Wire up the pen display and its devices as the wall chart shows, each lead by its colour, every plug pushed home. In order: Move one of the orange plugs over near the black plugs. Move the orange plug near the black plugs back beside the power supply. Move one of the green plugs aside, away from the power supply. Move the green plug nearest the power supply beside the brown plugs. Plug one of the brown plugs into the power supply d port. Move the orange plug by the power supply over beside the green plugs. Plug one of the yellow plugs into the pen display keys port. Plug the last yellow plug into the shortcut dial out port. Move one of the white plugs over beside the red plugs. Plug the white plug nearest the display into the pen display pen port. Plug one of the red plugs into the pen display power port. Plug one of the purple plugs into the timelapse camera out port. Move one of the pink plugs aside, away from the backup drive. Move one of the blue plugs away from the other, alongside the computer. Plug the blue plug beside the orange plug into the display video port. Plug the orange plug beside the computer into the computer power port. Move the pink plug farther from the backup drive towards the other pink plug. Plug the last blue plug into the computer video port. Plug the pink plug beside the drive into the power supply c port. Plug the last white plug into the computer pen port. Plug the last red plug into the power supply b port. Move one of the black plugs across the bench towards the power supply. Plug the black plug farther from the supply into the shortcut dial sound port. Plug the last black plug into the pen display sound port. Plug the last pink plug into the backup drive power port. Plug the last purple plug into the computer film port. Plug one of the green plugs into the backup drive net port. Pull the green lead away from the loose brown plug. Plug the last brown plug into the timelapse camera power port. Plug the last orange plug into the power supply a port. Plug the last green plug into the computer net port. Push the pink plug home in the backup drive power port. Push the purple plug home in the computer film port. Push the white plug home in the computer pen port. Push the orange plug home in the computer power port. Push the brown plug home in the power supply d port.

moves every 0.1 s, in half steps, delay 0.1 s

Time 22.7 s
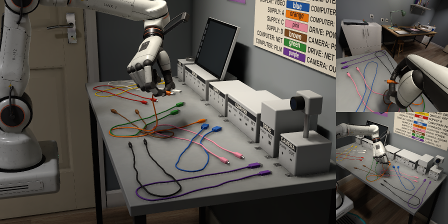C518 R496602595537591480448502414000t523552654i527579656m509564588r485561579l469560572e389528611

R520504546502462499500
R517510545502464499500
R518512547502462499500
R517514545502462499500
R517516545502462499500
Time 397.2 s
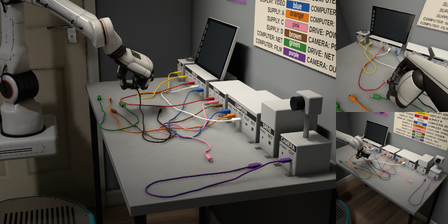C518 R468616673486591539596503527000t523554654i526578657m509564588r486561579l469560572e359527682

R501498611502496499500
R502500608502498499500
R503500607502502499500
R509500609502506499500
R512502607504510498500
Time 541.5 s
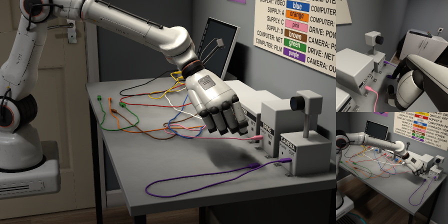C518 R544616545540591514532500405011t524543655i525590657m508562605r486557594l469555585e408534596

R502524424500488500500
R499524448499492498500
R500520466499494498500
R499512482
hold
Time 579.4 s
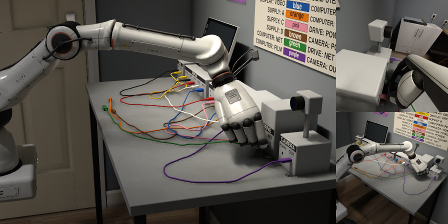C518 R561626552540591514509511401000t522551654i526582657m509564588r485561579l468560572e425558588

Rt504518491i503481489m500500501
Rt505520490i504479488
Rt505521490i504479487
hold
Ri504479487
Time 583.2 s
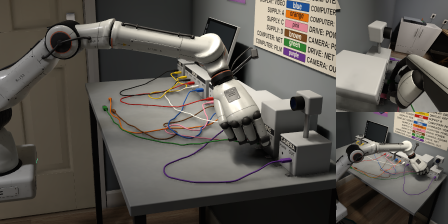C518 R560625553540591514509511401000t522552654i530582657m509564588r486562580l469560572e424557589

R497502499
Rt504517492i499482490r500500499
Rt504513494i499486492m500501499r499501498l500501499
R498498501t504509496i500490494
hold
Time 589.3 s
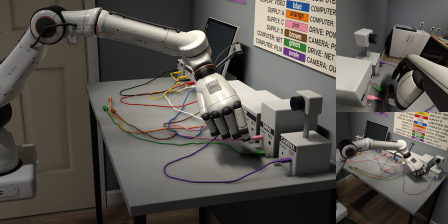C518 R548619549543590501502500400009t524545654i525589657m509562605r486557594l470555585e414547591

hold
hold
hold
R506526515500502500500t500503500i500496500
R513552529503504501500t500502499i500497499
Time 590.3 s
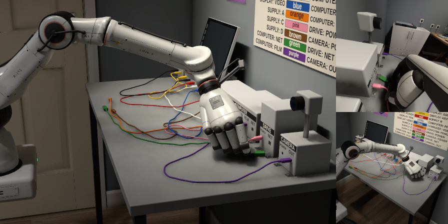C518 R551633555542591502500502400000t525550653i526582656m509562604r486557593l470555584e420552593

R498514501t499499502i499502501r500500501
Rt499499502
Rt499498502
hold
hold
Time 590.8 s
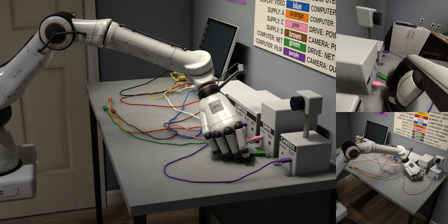C518 R551635555542591502500502400001t525550654i525584656m509562605r486557594l470555584e420552593

Rt499500501i500500501
Rt499504501i500496501
hold
Rt500504500i501495500
Rt500504500i501495500
Ri501495500
R499502498t499503500i500495500
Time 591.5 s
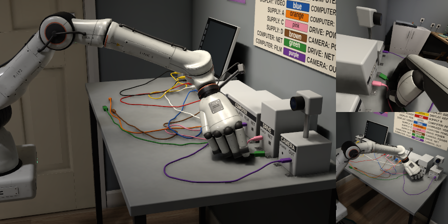C518 R551635555542591502500502400000t525556654i527577657m509562605r486557594l470555585e420552593

Rt499503500i500495499
Rt500504500i501495499
hold
Rt500505497i501493496m499500499r500500499l500500499
Rt501513492i502486491m500500496r500500496l501501497
Rt503521488i504479486m500500495l501501496
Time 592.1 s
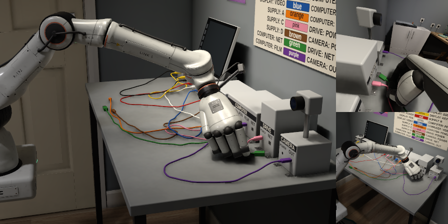C518 R551635555542591502500502400000t525557655i527574657m509562604r486557593l469555584e420552593

Rt502521488i503479486m500500495r500500496l501501496
Rm500500495r500500496l501501496
Rm500500496r500500496
Rt503521488m500500496r500501496l500501497
Rm500500496r500501496l500501497
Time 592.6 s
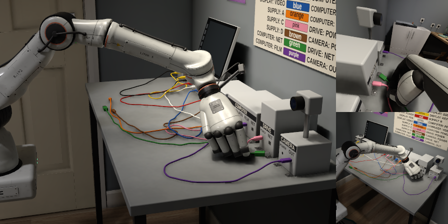C518 R551635555542591502500502400000t525557655i527574657m509562596r486557586l470557578e420552593

R487498493m500500496r500501496l500501497
R473492483500496500500m500500496r499501496l500501497
R466490475502488499500m500501497l500501497
R465490473502480499500m500501497r499502498
R465494478500476500500m500502498
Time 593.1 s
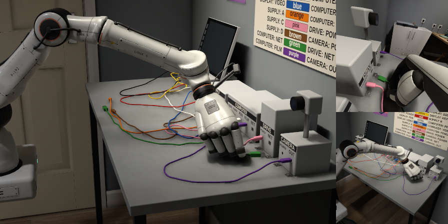C518 R546634551542591505506502400000t525557655i527574657m509563590r486559581l469559573e413546591

R464498476500474500500r500502499
R468498479500476500500r500502499
R470498482500478500500
R473498487500480500500
R479498491500486500500
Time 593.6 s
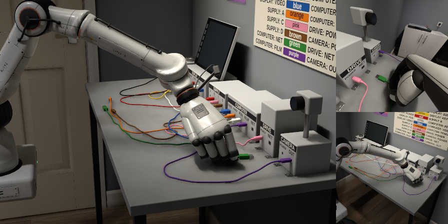C518 R538634546540591514529502404000t525557655i527574657m509564589r486561580l469559572e403540587

R488498495500492500500
hold
Rt502517490i503484489m500500499r500501499l500501499
R498498501t502513493i503487492m500501498r500501498
Rt501510495i502490494m500500499
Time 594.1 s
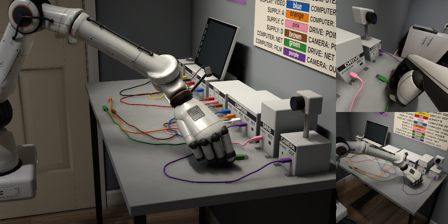C518 R536634545539591516534502406000t525557655i527574657m509564588r486562579l469560572e402539587

Rr499500499
R498500501m500499501r499500500
R496500502l501499501
R496500502m500500501r500500501
hold
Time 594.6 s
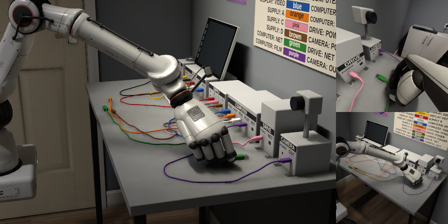C518 R536634545539591516534502406000t525557655i527574657m509564588r485562579l469560571e402539587

hold
Rm500500501
Rt500503497i500498496m500499505r500498503l501498503
Rt499493499i498509498m500497511r500498505l501497508
Rt499488500i497514499m500499510r500497512l502496509
Rt500487501i498514501m500500506r500498510l501498509
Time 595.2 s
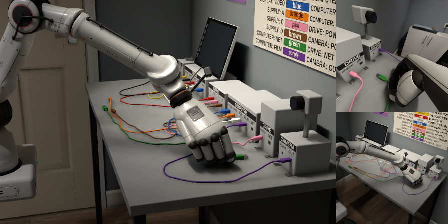C518 R536634546539591516534502406000t524551654i526582656m509562598r486559586l470556579e402539587

Rt500493501i499507501m499500503
Rm499500503r500500503
Rm500500503
Rm500500503
Rm500500503
hold
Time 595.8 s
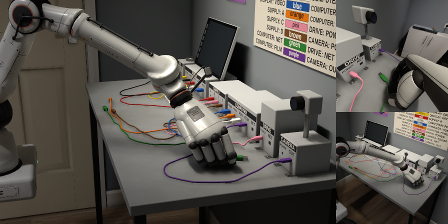C518 R536634546539591516534502406010t524544655i525589657m509562604r486558593l470555584e402539587

hold
R498460501
R498426501500502500500
R500430504497512499500
R504464507497524499500
R505488504497518499500
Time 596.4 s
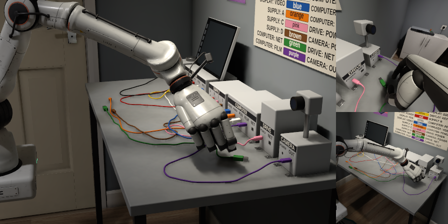C518 R536623546540591512528501404010t524544655i525589657m509562605r486558593l470555584e400538589

hold
hold
R498498501
R499498503500502500500
R505504504501514502500
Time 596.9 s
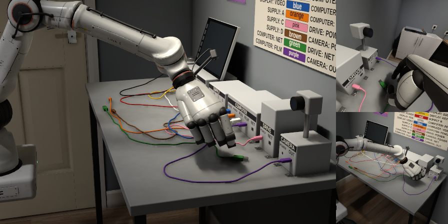C518 R536622546541591509522500402010t524544655i525589657m509562605r486558593l470555584e401538589

R510512506503528501500
R514514506502536499500
R514516506500536500500
R515516508500536500500
R514516506500536500500
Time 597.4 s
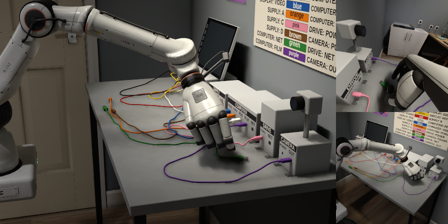C518 R540626547542591499495502400010t524544655i525589657m509562605r486558593l470555584e412545592

R514518506501536502500
R514522506503532501500
R509528504500520500500
R503530501500508500500
R500524500500502500500
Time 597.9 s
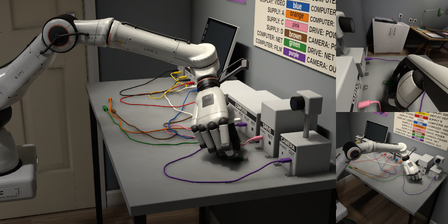C518 R543632547540591489469502405010t524544655i525589657m509562605r486558593l470555584e423555593

R498518501
R498508501
R498504501500500500500
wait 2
Rt500504500i500496500
hold
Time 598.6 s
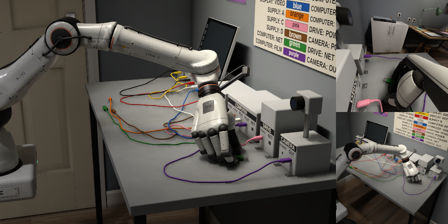C518 R543635547540591489468502405009t525545655i525589656m509562605r486558593l470555584e423556593

Rt500504500i501496500
Rt499503500i500496501
Ri500496501
Rt499502500i500496500
Rt500502499i500497499
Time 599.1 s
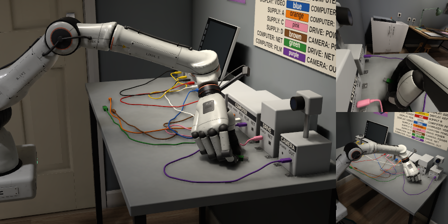C518 R543635547540591489468502405002t524549655i525583657m509562605r486558593l470555584e423556593

Rt501510495i502490494m500500497r500500497l500501497
Rt502517491i503483490m500500495r500500496l501501496
Rt503518491i504482490r500500496
Rt503519491i504481490m500500495r500500496l501501496
Rt502519491m500500496r500500496
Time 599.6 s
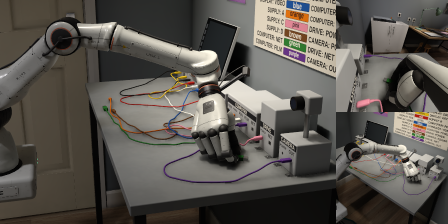C518 R543635547540591489468502405000t525551653i528582656m509562600r486558589l470556580e424556593

Rm500500496r500501496l501501497
R497500499m500500496r500501496l500501497
Rm500500496r500501496l500501497
R497486499500496500500t502519491m500500496r500501496l500501497
R495462498502488499500m500501496r500501497l500501497
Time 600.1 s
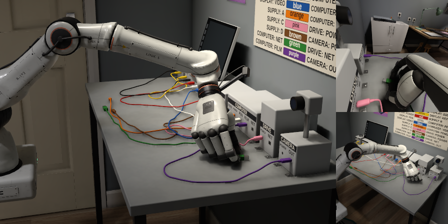C518 R543635548540591489469503405000t525552653i530581656m509562593r486559583l470558575e423555593

R490448499502480499500
R487460498503474501500t503516492i499483490m500502498r499502498l500501498
R487476498503470501500i499483491m500501498
R487482498503468501500i499483490m500501499
R487480498503468501500t504519491i500481489
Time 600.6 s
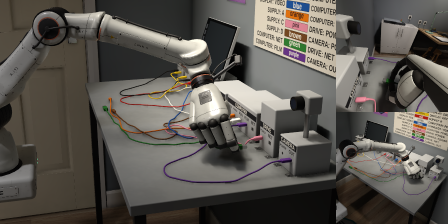C518 R541626548541591500490504401000t525552653i529581656m509564589r486561580l469559572e412546591

R489482497503470501500
R492484498503478501500
hold
hold
Rt503517491i501482489r500501499
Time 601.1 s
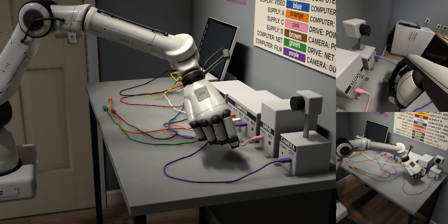C518 R539623548539592509509506401000t526551654i528582656m509564589r486561580l469559572e407542589

R496498500t502513494i500486492m500500499r500501498
Rt502509496i501491495m500501498l500501499
Rt502508496i502492496m500500499
R501498502
R525504505500492500500m500500501r500500501l501499501
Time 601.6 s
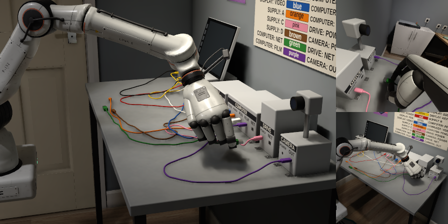C518 R539623548539592509509506401001t526551654i526582656m509564587r486561578l468560571e407542590

R554510512500484500500i501492496m500500501
R561512512500482500500t501509496
R554508512499484498500t501511495i501489494
R541504508499488498500t501514494i502487493
R531502506499490498500t502516493i503485492
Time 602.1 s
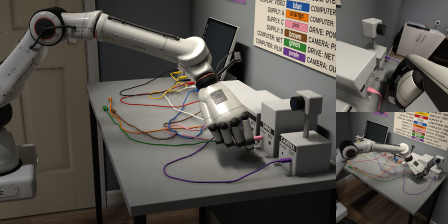C518 R552626551537592514522506403001t526551654i526581656m509564588r486561579l469560572e417550588

R521500505501494497500t502518492i503483491
R515500503501496497500t502516493i503485492
R508500502t502516492
R503498501499498498500t501511495i502489494m500500499r499501499
Rt501508496i502492496
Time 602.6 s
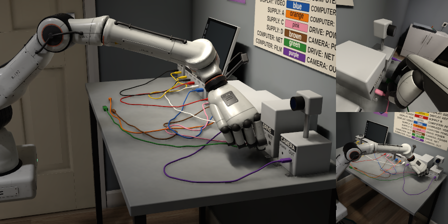C518 R557627552536592515526506404001t526551654i526582656m509564588r486561579l469560572e420552588

hold
R498498501m500500501
R501498502
R505498502
R508498502
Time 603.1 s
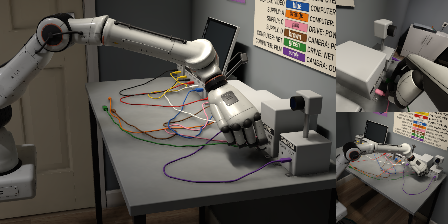C518 R558627552537592515527505404001t526551654i526582656m509564588r485562579l469559572e420553588

R506498503
R506498503
R505496502
R504496503t501509496i501491495
Rt501511495i501489494
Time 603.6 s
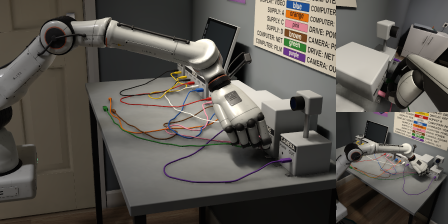C518 R560627552537592515527505404001t526551654i526582656m509564589r485562579l469559572e422554588

Rt502513494i502487493
Rt502515493i503485492
Rt503519491i504482490
R505500504i504481489
R513498507
Ri500480488
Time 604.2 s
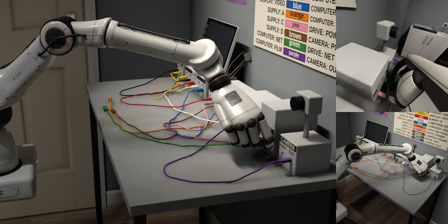C518 R561627552537592515526505404000t525552654i528582656m509564589r485562579l469559572e423555588

hold
R503500505
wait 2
R507500508
R512500509
hold
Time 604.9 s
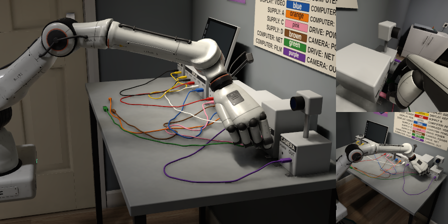C518 R561627552537592515526505404001t523551654i526582656m509564589r485562579l469559572e423556588

Rt504519490i504481489
hold
hold
R513500511
R514500513
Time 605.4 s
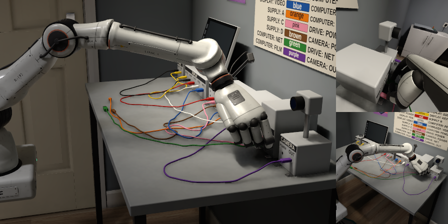C518 R562626552537592515526505404000t521552653i526582657m509564589r485562579l469559572e424557588

R514500513
hold
hold
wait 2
R508502511
R512502514
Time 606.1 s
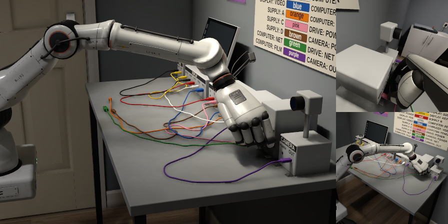C518 R563626553537592515526505404000t520552653i526583657m509564589r485562579l469559572e424557588

R514502517
hold
R513502516
hold
hold
R506500506t504509497i502489495
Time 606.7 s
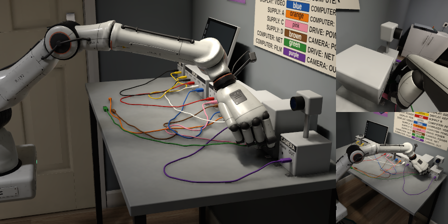C518 R563626553537592515526505404000t519553652i526583657m509564589r485562579l469559572e425558588

R500498500t501500500i500499500
R498498501t500499500i500501500
Rt500498500i500502500
Rt500498500i500502500
Rt500497500i500502500
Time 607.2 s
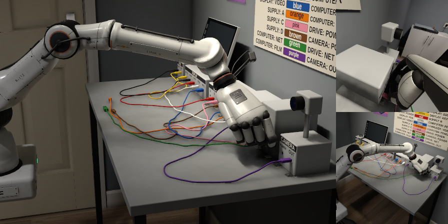C518 R564626553537592515527505404003t519551652i526586657m509564589r485562579l469559572e425557588

R498500501t500495500i499503499
hold
Rt500496501i500501500
Rr501500500l499500500
Rt499497501
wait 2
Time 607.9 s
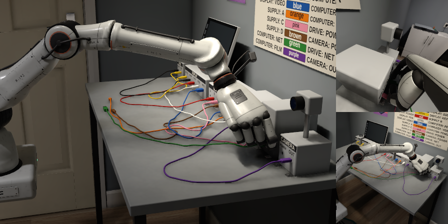C518 R563626553537592515527506404008t519547652i526588657m509564589r486562579l467559572e425557588

R488500499510506497500r499500500l501500500
R479502495518510495500
R476502493520512494500t499499501
R479498495518510495500t501501501m500499504r500499502l501498503
R482496496515508494500t503501501i499500500m500499508r501495505
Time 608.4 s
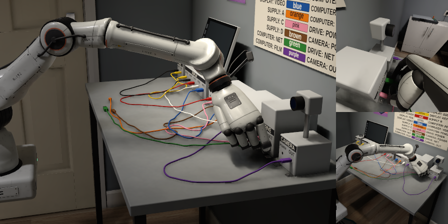C518 R560627553542588525520518404010t519545653i526588657m509564589r486561579l468559572e421554586

R485498497512506496500t505500501m500499508r500499507l502497508
Rm500500509r500499505l501499505
Rm500499508r500499509
R498498501500500500500m500498506l500500502
Rt501500500m500499504r500498505l501500502
